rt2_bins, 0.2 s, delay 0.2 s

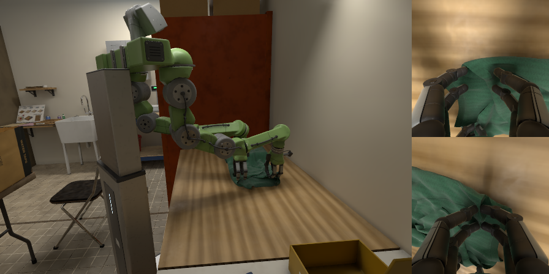R 557 -314 39, 12 23 -97, -42 -87 -26, 0, tips 18 -10 144, 18 6 143, -18 8 144, -18 -8 144. L 426 -204 45, 0 -1 -100, 62 79 0, 47, tips 18 32 146, 18 -31 147, -18 -31 146, -18 31 147. Base. Camera -378 -902 533, 62 74 -25, 76 -65 -5

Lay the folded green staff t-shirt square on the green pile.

0 128 128 128 128 128 128 255 128 128 128 128 128 128 128 128 128 128 128 128 127 127 121 129 128 128 161 128 128 128 128 128 128 128 128 128 128 128 128 128 128 128
